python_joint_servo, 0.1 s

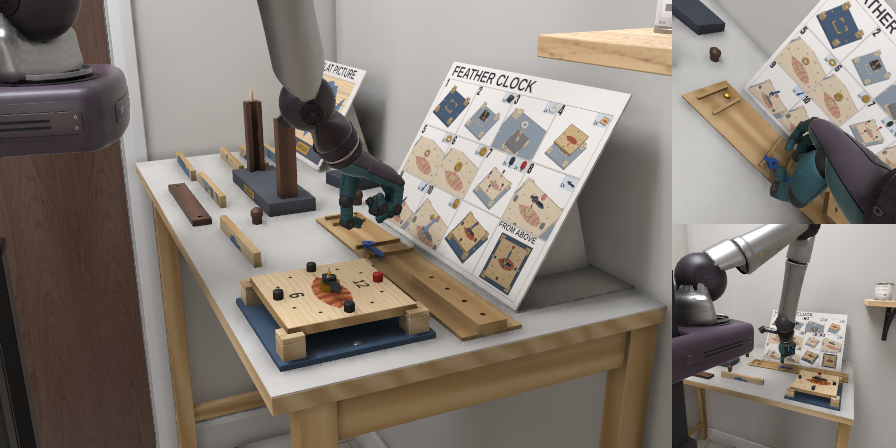R joints 28 58 22 116 164 22 153, 497 10 44, 0 0 -100, 93 38 0, 14, tips 17 26 106, 17 68 108, 7 43 74, -10 40 66, -21 40 59. Torso joints 842. Base. Camera 240 -1010 410, 19 93 -32, 98 -20 -2
arm.servo_j([0.492, 1.020, 0.382, 2.031, 2.860, 0.382, 2.674])
arm.gripper.move(0.014)
arm.move_thumb(0.017, 0.026, 0.106)
arm.move_index(0.017, 0.068, 0.108)
arm.move_middle(0.007, 0.043, 0.074)
arm.move_ring(-0.010, 0.040, 0.066)
arm.move_little(-0.021, 0.040, 0.059)
torso.move(0.842)
base.move(0.000, 0.000, 0.000)

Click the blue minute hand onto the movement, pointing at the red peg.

arm.servo_j([0.489, 1.082, 0.370, 1.998, 2.843, 0.404, 2.660])
arm.move_index(0.017, 0.069, 0.108)
arm.move_middle(0.007, 0.043, 0.073)
